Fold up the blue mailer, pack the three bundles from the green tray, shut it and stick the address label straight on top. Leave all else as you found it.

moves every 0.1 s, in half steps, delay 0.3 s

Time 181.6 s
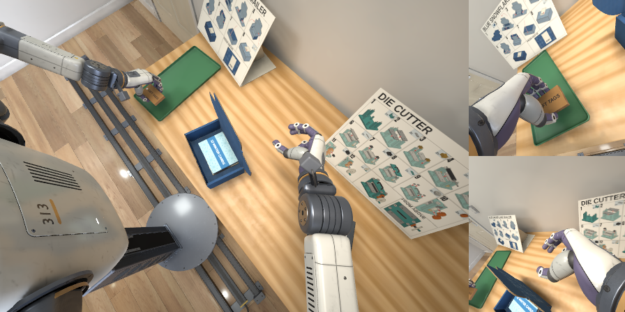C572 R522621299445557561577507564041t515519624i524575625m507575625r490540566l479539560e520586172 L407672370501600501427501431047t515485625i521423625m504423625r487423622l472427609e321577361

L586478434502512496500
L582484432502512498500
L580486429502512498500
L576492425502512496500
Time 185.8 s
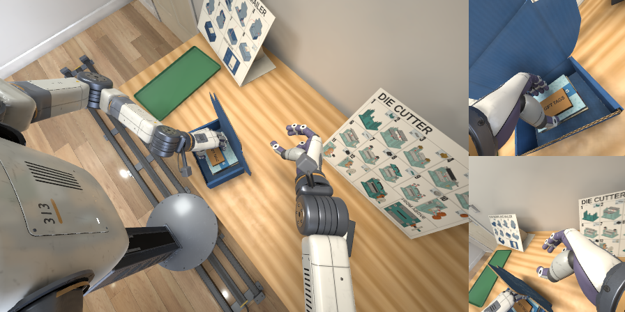C572 R521621298445557561577507564041t515519624i524575625m507575625r490540566l479539560e520586172 L466678311503600501409503459065t515494624i521414625m504413625r488413621l472411609e376635350

R481506492500500498500 L467456537511534491500
R483506489 L484478518519532488500
R483504489502500498500 L492494505523530486500
R481504490 L494496505525528484500
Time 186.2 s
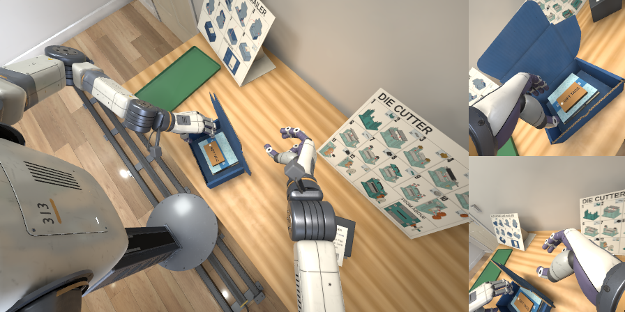C572 R517622297445557562577505564041t515519624i524575625m507575625r490540566l479539560e519586169 L457663321509600503402510482065t515494624i521413625m504413625r488413621l472411609e362620362

R479504492 L493496507525528484500
R481502494502500498500 L493496509525528486500
L493496509525528486500
R496502498 L495496509525530486500
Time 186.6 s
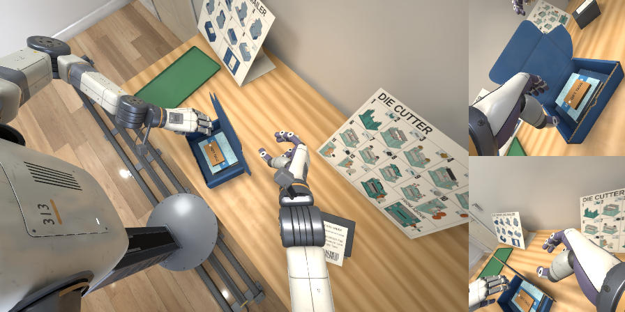C572 R513623294446557562577503564041t515519624i524575625m507575625r490540566l479539560e517586167 L455661323523596518403522508065t515494624i521413625m504413625r488413621l472411609e353613365

L495496507525530484500
R500500500 L493498509525528484500
L493498509523528486500
L493498511523528486500
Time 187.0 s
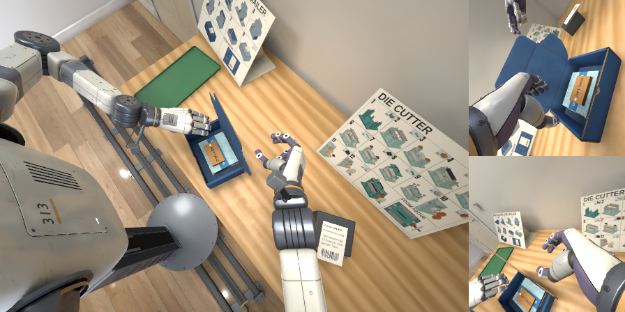C572 R511623294447557563577502564041t515519624i524575625m507575625r490540566l479539560e517587166 L455660325535590527408527529065t515494624i521413625m504413625r488413621l472411609e349610365

L495496512525528484500
L493498511525528484500
L495498511525528486500
L493498513525528486500
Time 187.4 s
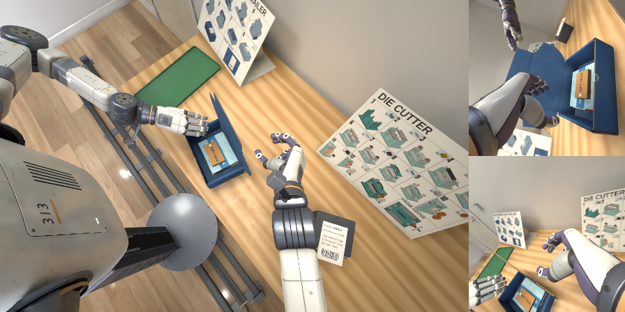C572 R511623294447557562577502564041t515519624i524575625m507575625r490540566l479539560e517587166 L454659327550580533419530551065t515494624i521413625m504413625r488413621l472411609e343606365

L495498512525530486500
L495500512525530486500
L497498512525528484500
L495498512523528484500
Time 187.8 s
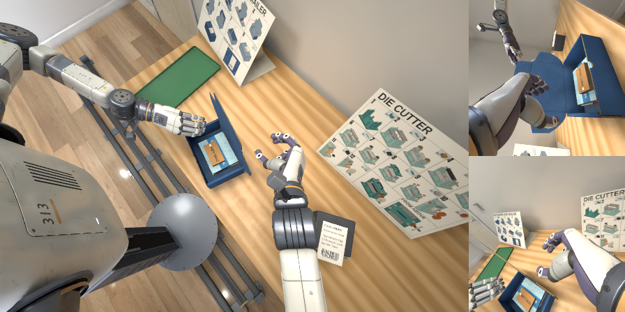C572 R511623294447557562577502564041t515519624i524575625m507575625r490540566l479539560e517587166 L453658329566567534436526573065t515494624i521413625m504413625r488413621l472411609e337602365

L493498513523528486500
L493498515525528486500
L495498514525528484500
L495500514525528484500
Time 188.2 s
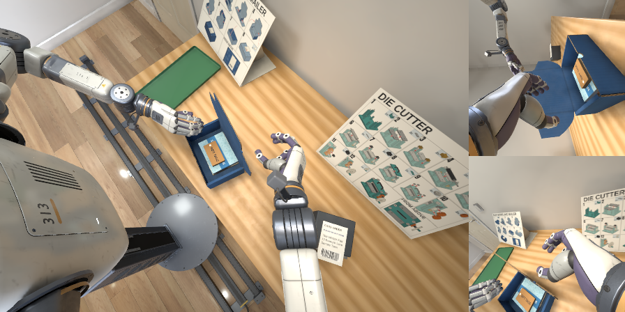C572 R511623294447557562577502564041t515519624i524575625m507575625r490540566l479539560e517587166 L453657331578555530453519586065t515494624i521413625m504413625r488413621l472411609e333603362

L497498514525528486500
L497498512523528486500
L499498508515518491500
hold
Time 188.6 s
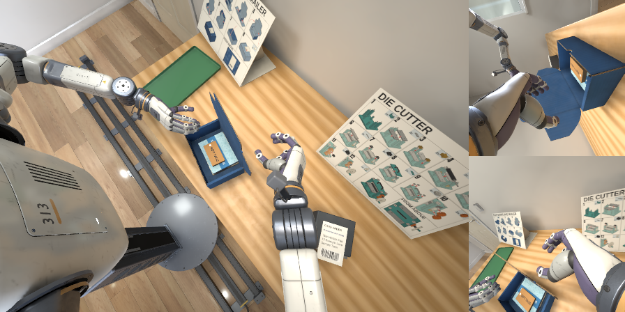C572 R511623294447557562577502564041t515519624i524575625m507575625r490540566l479539560e517587166 L452656334588541522472507596065t515494624i521413625m504413625r488413621l472411609e328608356

hold
hold
Li500499500
Lt500504501i500494501m500497500r500507499l500501500
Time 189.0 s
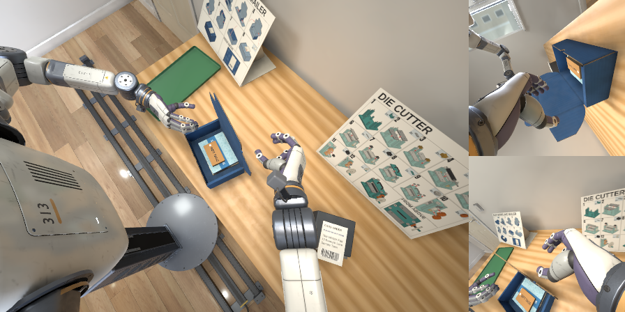C572 R511623294447557562577502564041t515519624i524575625m507575625r490540566l479539560e517587166 L452656335592535516483500599065t515494624i521413625m504413625r488413621l472411609e328610355

Lt500511500i501487500m501491500r500524491l503519501
Lt500516499i502487500m502485500r501542469l506544487
Lt500514498i502487498m502484500r502540455l506548465
Lt500509498r502522456l503529453
Li501496499r501506474l501508464
Ll499498484
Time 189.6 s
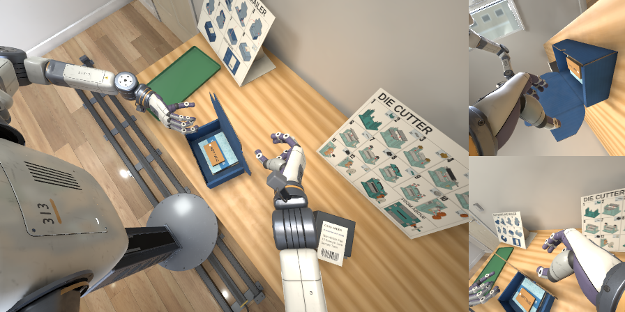C572 R511623294447557562577502564041t515519624i524575625m507575625r490540566l479539560e517587166 L452656335592535516483500598085t515503625i522402626m505405626r488438611l475431610e328610355

Lr500500497l501500495
Lr500500498l501500498
Ll501500498 B500504496
B500515484
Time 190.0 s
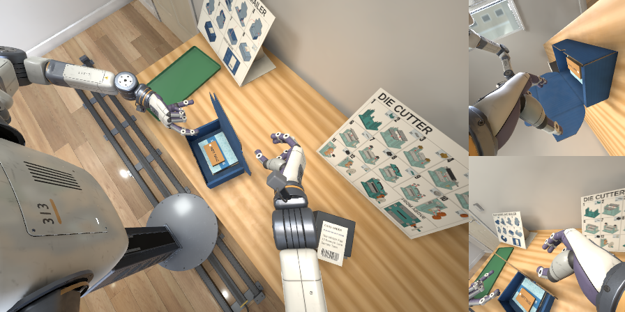C572 R511623294447557562577502564041t515519624i524575625m507575625r490540566l479539560e517587166 L452656335592535516483500598096t515512623i524394624m506394626r490460568l478461563e328610355

Ll500500499 B500531468
B500546454
B498556444
B495558441
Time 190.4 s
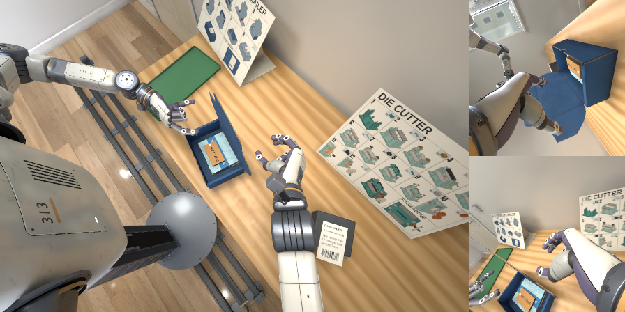C572 R511623293448557564579502561041t515519624i524575625m507575625r490540566l479539560e514587166 L453656335593535514485499599096t515512623i524394624m506394626r490460566l479461560e328610358

B493554445
B493543455
B495527471
B498511487
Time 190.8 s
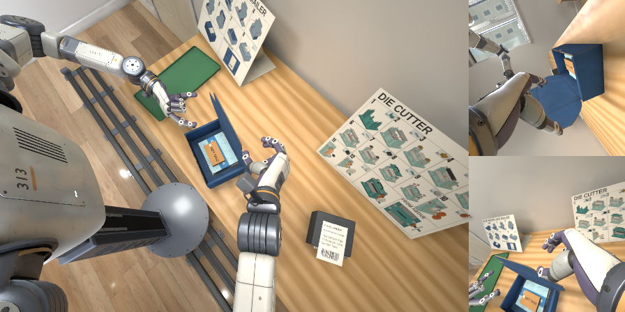C572 R503623292459557571587502549041t515519624i524575625m507575625r490540566l479539560e489587165 L452656343594535499501500600096t515512623i524394624m506394626r490460566l479461560e333610382

hold
hold
hold
hold
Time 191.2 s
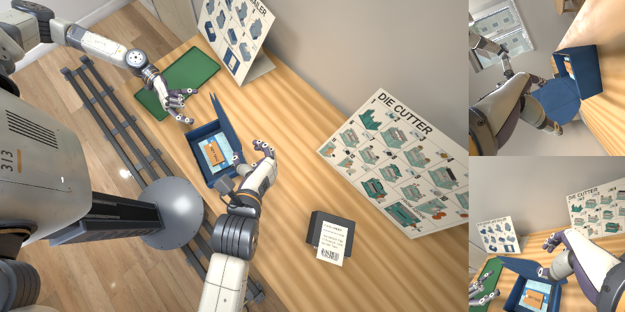C572 R498623291465557574591502542041t515519624i524575625m507575625r490540566l479539560e471587165 L451656345593535492508500600096t515512623i524394624m506394626r490460566l479461560e337610396

hold
hold
hold
hold
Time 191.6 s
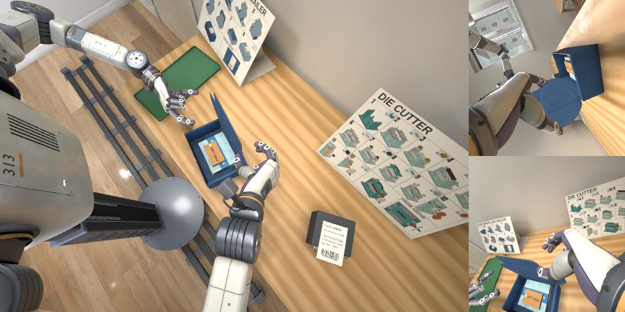C572 R499623290464557574591502542041t515519624i524575625m507575625r490540566l479539560e472587165 L452656345593535493508500600096t515512623i524394624m506394626r490460566l479461560e337610395

hold
hold
hold
hold
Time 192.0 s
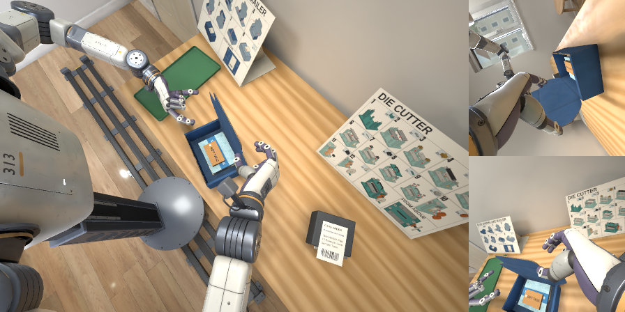C572 R499623290464557574591502542041t515519624i524575625m507575625r490540566l479539560e472587165 L452656345593535493508500600096t515512623i524394624m506394626r490460566l479461560e337610395

hold
hold
hold
hold
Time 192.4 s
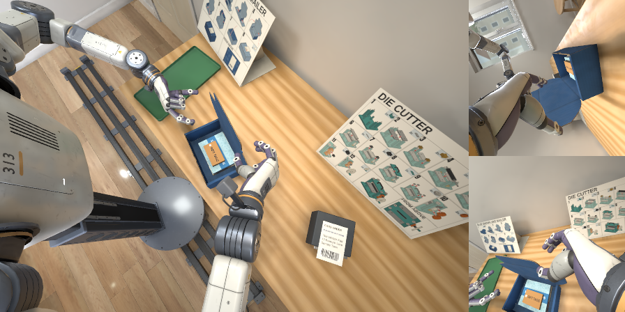C572 R499623290464557574591502542041t515519624i524575625m507575625r490540566l479539560e472587165 L452656345593535493508500600096t515512623i524394624m506394626r490460566l479461560e337610396

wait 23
R491510513502500498500t500501500i500499500 Lt500498501i500502501m500502500
R482520528502498496500t500507499i499496499m500497499r500500499l500500499 Lt500495502i500505501m500505500
R477526536502498496500t500504500i500496500m500496500r500500501l501500500 L500500502
R481524536502500496500t501508498i499496499m500496499r500500499l500500499 Lt500493502i500502501m501500500
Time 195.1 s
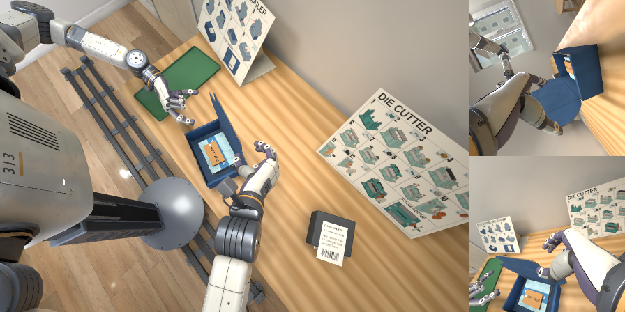C572 R499623290464557574591502542041t515519624i524575625m507575625r490540566l479539560e472587165 L452656345593535493508500600096t515512623i524394624m506394626r490460566l479461560e337610396

R481526534t500502500i500497500m500497500r500500501l500500501 Lt500484503i500505502m500504501r500500498l500500498
R483524532t500505500r500500499l500500499 L500500500t500497500i500505500m500504500r501500500l500500499
R486522527t501512497i500494499m499494498r500500498l500500498 L500500502i500503500m500504500r500500501
R490518523t500502500i500499500m500499500r499500500l501500500 Lt500505498m500503499r500500501l501500501
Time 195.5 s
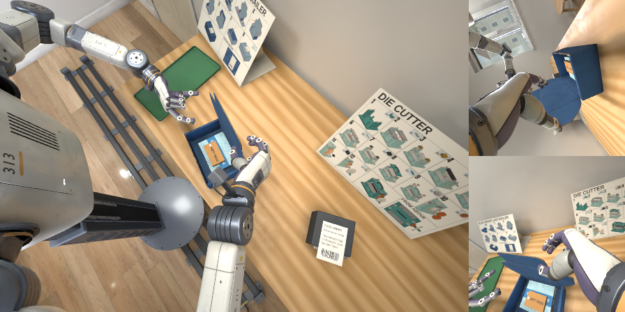C572 R495628297466557574590499543030t515525624i523570625m507571625r490540566l479539559e474593169 L452656345593535493508500600093t515506625i524398625m506397626r490460566l479461560e337610396

R495510514t501511497i499494499m500493499r500500499l500500499 Lm500500499
Rt499498501i500501501m500501501r500500501l500500501 Lt500491501i500504501m500505500r500500498l500500499
R500502500t501510498i499495499m500495499r500500499l500500499 Lt500499500i500502500m500502500r500499500l500500501
Rt499496502i500501501m500501501r500500501l501500501 Lt500493501i500503500m500505500r500500499l500500499
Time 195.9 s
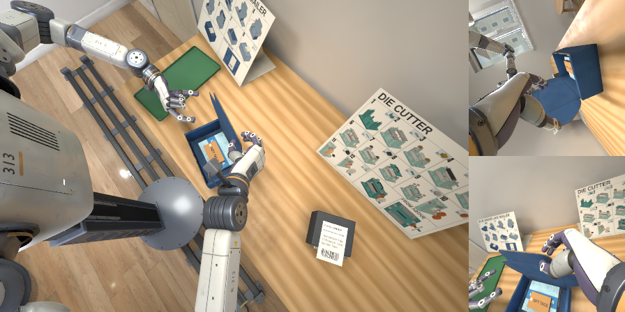C572 R492632302466557574590499543020t516532622i523566624m506567624r490540565l479539558e475600174 L452656345593535493508500600085t515503625i524402626m506403625r490460566l479461559e337609396

R500500500t500506498i500496499m500495499r500500499l501500499 Lt500501499i500500499m500502500r500500501l500500501
Rt499497502i501499501m500498501r500500502l500500501 Li500502499
Ri501497501m500497501r500500501l500500501 Lt500496500i500502500m500504500l501500500
Rm500498501 Lt500482500i499509501m500510499r500500497l501500498
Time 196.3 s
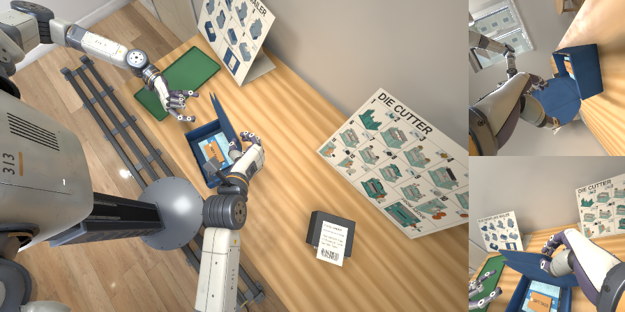C572 R492632303466557574590499543013t516536623i523564625m506564624r490540565l479539559e475601174 L452656345593535493508500600077t515498625i524405626m506406625r490460565l479461559e337609396

Rt500501501i500496500m500496501 Lt500501500i500501500m500499500r499500500l501500500
Rt500503501i500494500m500496501 Lm500496500r500500501
Ri500494500m500495500 Ll500500501
Rt500504500i500495500m500494500 Lm500498500
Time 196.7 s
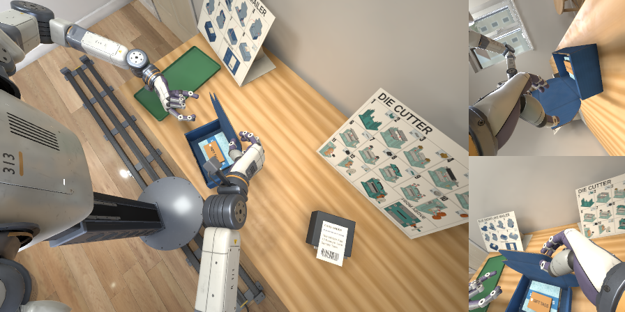C572 R492632303466557574590499543012t515535624i524561626m506561625r490540566l479539559e475601174 L452656345593535493508500600062t515489625i523411626m506413625r490460565l479461559e337609396

Rt500505500i500494500m500494500 Li500499500
Rt500505500i500495500m500495500
Rt501509497i499495498m500496498r500500499l500500499 Lt500492500i500504500m500504500r500500499
Rt502521490i497491495m499492494r500500497l500500497 L500500502t500497500i500503500m500503500
